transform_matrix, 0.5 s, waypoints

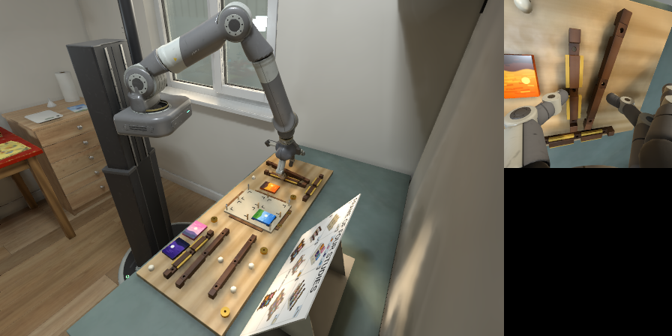R 601 156 67, 8 23 -97, 34 91 24, 68, tips 0 -48 174, 30 124 157, 0 44 175, -30 125 157. Base. Camera 622 -885 729, -15 83 -54, 98 19 1
matrix: -0.939 0.335 0.080 0.601 0.345 0.911 0.227 0.156 0.003 0.240 -0.971 0.067; gripper: 0.068; thumb: 0.000 -0.048 0.174; index: 0.030 0.124 0.157; middle: 0.000 0.044 0.175; ring: -0.030 0.125 0.157
base: 0.000 0.000 0.000

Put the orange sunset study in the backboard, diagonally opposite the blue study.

matrix: -0.762 0.631 0.147 0.594 0.648 0.741 0.176 0.146 0.002 0.229 -0.973 0.096; gripper: 0.049; thumb: 0.000 -0.039 0.167; index: 0.030 0.122 0.159; middle: 0.000 0.036 0.168; ring: -0.030 0.122 0.158
